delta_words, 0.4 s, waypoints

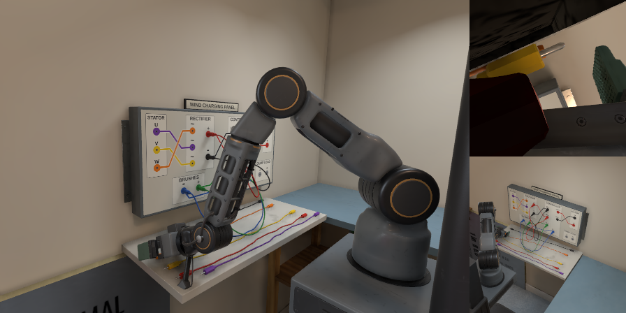R -188 344 638, -77 44 46, -59 -23 -77, 93. Base. Camera 378, 0 15 99, 100 -3 0

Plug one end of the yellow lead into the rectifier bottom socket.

R right 12 up 24 near 10 tipnear 1 tipright 1 open 1 B500500500
